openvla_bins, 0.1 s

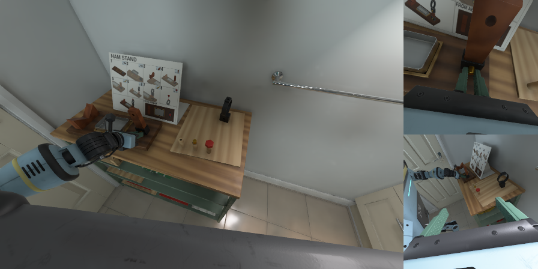R 341 16 194, -78 -6 63, 52 -61 59, 110. L -291 -2 618, 20 -18 96, 97 19 -16, 15. Base. Camera 529, 0 -64 -77

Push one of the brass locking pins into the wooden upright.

128 128 128 128 128 128 255 128 128 128 127 128 128 85 128 128 128
